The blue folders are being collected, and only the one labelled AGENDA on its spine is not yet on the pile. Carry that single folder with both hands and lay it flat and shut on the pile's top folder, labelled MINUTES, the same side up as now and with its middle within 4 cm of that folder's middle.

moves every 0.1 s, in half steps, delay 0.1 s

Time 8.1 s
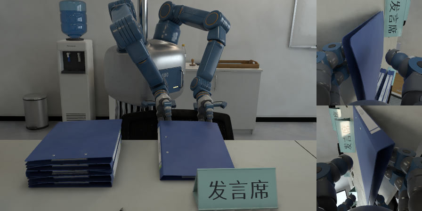C516 R509592516517541411495591541045t500466616i515533618m485534618e470512522 L548592515504542409502409458045t500535616i515467617m485467617e566504601

R500488490490502496500m500499500 L500480498488500499500
R499486488490502496500 L500482498488500501500
R497484486490500498500e492504500 L500482498490500500500i500501500
R500482490490500498500i500501501e488506501 L500484500490500500500m500501500
R500482494492500496500e486506501 L498486498492500498500
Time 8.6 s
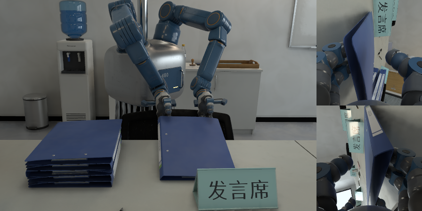C516 R509588513517532407498595532045t500466616i515533617m485533618e469513522 L548587514504532405501405468046t500535616i515466617m485466617e568505602

R500486498494500498500 L498490500494500498500
R498492500 L500494500
R498496500498500500500
L500498500
hold
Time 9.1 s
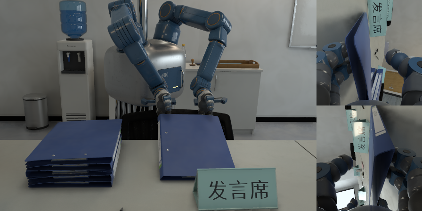C516 R509586513517529406499596529045t500466616i515534618m485533618e468513522 L548586514504530405501404470045t500535616i515467617m485467617e568505602

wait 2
Rt500503500i500496500m500496500 Lt500497500i500503500m500503500
Rt500505500i500494500m500494500 Lt500495500i500505500m500505500
Rt500505500 Lt500495500i500505500m500505500
Rt500505500i500494500m500500499 Lt500495500i500505500m500505500
Rt500505500i500494500 Lt500495500i500506500m500505500
Rt500505500i500494500 Lt500495500i500506500m500506500
